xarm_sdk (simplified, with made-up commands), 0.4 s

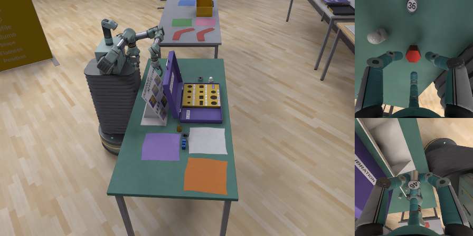R 300 -301 340, 5 0 -100, -65 76 -3, 20, tips 0 -18 147, 16 10 147, -15 9 146. L 390 -14 71, 0 0 -100, -58 -82 0, 56, tips 0 36 147, 31 -18 147, -31 -18 147. Base. Camera 764 -2053 1354, -8 75 -66, 100 7 -4
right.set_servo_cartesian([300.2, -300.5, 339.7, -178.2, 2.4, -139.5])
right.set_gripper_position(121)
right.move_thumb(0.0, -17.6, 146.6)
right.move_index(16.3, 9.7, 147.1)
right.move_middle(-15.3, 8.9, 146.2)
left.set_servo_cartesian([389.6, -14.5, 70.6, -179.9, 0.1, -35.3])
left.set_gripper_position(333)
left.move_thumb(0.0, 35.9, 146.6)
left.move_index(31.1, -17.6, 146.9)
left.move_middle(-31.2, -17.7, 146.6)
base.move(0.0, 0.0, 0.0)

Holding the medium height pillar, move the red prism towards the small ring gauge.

right.set_servo_cartesian([300.3, -300.3, 340.3, -178.2, 2.4, -139.5])
right.set_gripper_position(32)
right.move_thumb(1.0, -4.6, 140.6)
right.move_index(-1.6, -2.1, 137.0)
right.move_middle(-0.8, 1.1, 139.0)
left.set_servo_cartesian([390.6, -14.6, 33.4, -180.0, 0.0, -37.8])
left.set_gripper_position(334)
left.move_thumb(0.0, 35.8, 146.6)
left.move_index(31.4, -17.7, 147.0)
left.move_middle(-31.4, -17.7, 147.0)
base.move(0.1, 0.0, 0.0)
